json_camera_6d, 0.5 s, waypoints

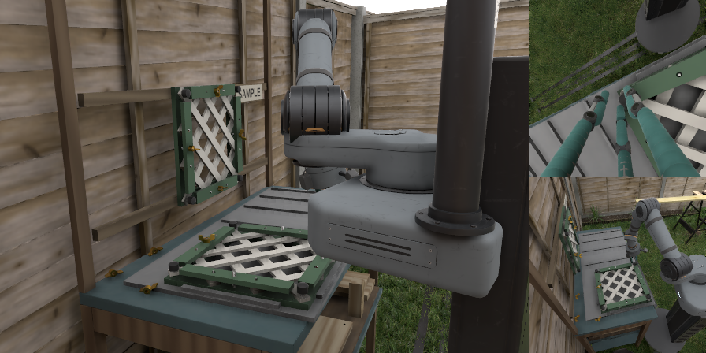R 203 143 1192, 27 93 25, -16 30 -94, 35. Base. Camera 476, -1 -97 -22
{"arm": {"position": [0.203, 0.143, 1.192], "rotation": [0.948, -0.220, -0.230, -0.159, 0.297, -0.941], "gripper": 0.035}, "base": [0.000, 0.000, 0.000]}

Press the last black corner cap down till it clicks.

{"arm": {"position": [0.199, 0.124, 1.187], "rotation": [0.902, -0.103, -0.420, -0.372, 0.312, -0.874], "gripper": 0.032}, "base": [0.000, 0.000, 0.000]}
